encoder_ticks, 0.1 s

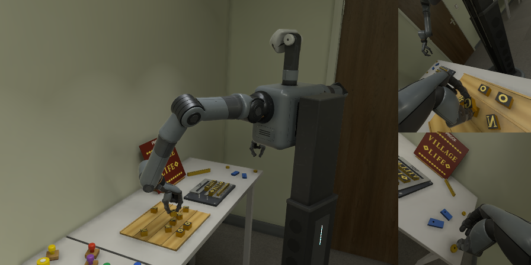R joints 16 91 -64 120 17 -18 60, 458 -313 926, 2 0 -100, 92 40 2, 16, tips 17 31 124, 25 63 125, 6 63 125, -13 41 67. L joints 1 100 -65 93 -24 51 35, 269 440 889, 0 -2 -100, 3 100 -2, 11, tips 16 -27 123, 25 -64 125, 6 -45 63, -14 -43 56. Torso joints 789. Base. Camera -854 1256 1613, 73 -62 -27, -64 -77 2
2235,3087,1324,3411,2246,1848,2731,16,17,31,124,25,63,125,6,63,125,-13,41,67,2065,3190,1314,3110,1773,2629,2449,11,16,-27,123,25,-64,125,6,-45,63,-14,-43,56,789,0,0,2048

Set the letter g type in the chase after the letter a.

2234,3087,1324,3411,2246,1849,2731,16,17,31,124,25,63,125,6,63,125,-13,40,66,2026,3212,1332,3234,1899,2444,2517,0,19,-37,121,24,-54,122,6,-45,64,-13,-43,56,789,0,0,2048
